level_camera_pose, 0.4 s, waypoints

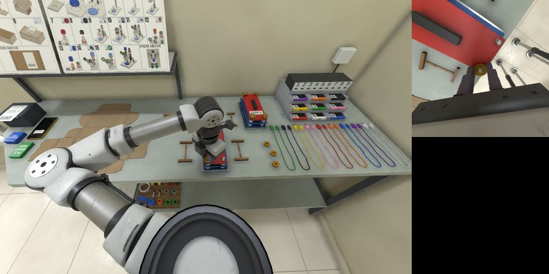R 7 489 308, 0 100 0, 70 0 -71, 25. Base. Head 0 50. Camera 577, 0 77 64, 100 0 0
R502622327500600500570500429025 B500500500 E500500

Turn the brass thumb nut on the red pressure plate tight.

R502622327500600500556500417035 E501500
